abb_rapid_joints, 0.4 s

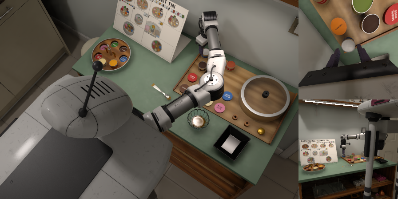R joints 30 94 -98 68 -83 85 -39, 877 38 67, 0 -1 -100, -97 25 0, 53. Torso joints 638. Base. Camera 45 -337 1312, 31 32 -89, 58 -81 -9
MoveAbsJ [29.8,94.5,-98.0,67.6,-83.3,84.6,-38.6], vmax, fine, tool0;
g_MoveTo 52.8;
Set_torso [637.9];
Set_base [0.0,0.0,0.0];

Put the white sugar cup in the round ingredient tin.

MoveAbsJ [29.7,93.0,-99.0,67.5,-84.1,83.5,-38.6], vmax, fine, tool0;
Set_base [-0.2,0.0,0.0];
